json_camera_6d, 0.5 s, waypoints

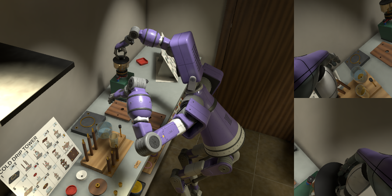R -190 -296 1888, -1 77 64, -99 -10 12, 22, tips 15 27 124, 24 63 126, 6 63 125, -10 43 56. L -128 41 1411, -1 77 64, 85 34 -41, 96, tips 15 24 116, 21 -118 117, 4 -119 118, -12 -119 114. Base. Camera 1313, 1 -77 -64
{"right": {"position": [-0.190, -0.296, 1.888], "rotation": [-0.155, 0.629, -0.762, -0.988, -0.104, 0.116], "gripper": 0.022, "thumb": [0.015, 0.027, 0.124], "index": [0.024, 0.063, 0.126], "middle": [0.006, 0.063, 0.125], "ring": [-0.010, 0.043, 0.056]}, "left": {"position": [-0.128, 0.041, 1.411], "rotation": [0.533, -0.536, 0.655, 0.846, 0.343, -0.408], "gripper": 0.096, "thumb": [0.015, 0.024, 0.116], "index": [0.021, -0.118, 0.117], "middle": [0.004, -0.119, 0.118], "ring": [-0.012, -0.119, 0.114]}, "base": [0.000, 0.000, 0.000]}

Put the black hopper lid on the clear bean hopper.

{"right": {"position": [-0.190, -0.296, 1.888], "rotation": [-0.155, 0.629, -0.761, -0.988, -0.104, 0.115], "gripper": 0.029, "thumb": [0.015, 0.025, 0.124], "index": [0.024, 0.069, 0.126], "middle": [0.006, 0.068, 0.125], "ring": [-0.010, 0.041, 0.063]}, "left": {"position": [-0.128, 0.041, 1.411], "rotation": [0.533, -0.536, 0.655, 0.846, 0.343, -0.408], "gripper": 0.096, "thumb": [0.015, 0.024, 0.116], "index": [0.022, -0.118, 0.117], "middle": [0.004, -0.118, 0.118], "ring": [-0.012, -0.119, 0.114]}, "base": [0.000, 0.000, 0.000]}
